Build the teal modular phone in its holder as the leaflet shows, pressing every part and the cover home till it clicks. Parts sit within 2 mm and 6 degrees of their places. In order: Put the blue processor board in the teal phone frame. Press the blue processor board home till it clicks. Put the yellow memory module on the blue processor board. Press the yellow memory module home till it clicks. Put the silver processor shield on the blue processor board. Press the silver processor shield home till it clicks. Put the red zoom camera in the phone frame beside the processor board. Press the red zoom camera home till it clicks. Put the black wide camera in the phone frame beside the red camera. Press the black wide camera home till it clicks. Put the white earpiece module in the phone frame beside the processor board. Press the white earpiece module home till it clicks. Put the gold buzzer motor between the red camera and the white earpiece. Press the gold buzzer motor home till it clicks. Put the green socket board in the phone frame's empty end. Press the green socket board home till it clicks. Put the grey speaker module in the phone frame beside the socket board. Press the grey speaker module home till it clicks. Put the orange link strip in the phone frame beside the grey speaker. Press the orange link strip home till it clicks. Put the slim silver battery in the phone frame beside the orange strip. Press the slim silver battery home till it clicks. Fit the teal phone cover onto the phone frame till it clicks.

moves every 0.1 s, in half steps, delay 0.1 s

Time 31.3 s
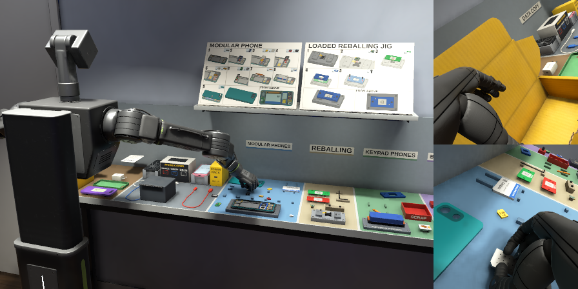C515 R537669662510593536596500473005t515526590i515550591m505536562r492534556l483532550e499597584 L303628679533594505428529437081t513510603i518411604m503411605r489410602l476412586e257597592

Rt500503500i500495500
Rt500503500i500495500
Rt500504500i500496500
Rt500504500
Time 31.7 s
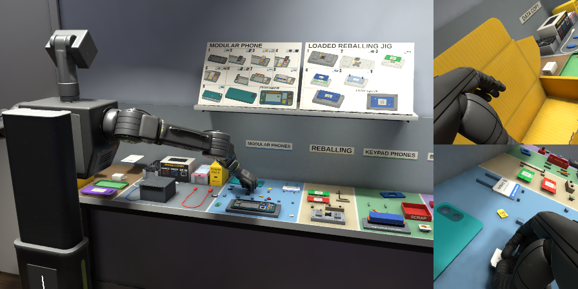C515 R537669662510593536596500473000t515529590i516544592m505536562r492534556l483532550e499597584 L303628679533594505428529437081t513510603i518411604m503411605r489410602l476412586e257597592

Rt500504500
Rt500504500
Rt500504500
Rt500500499
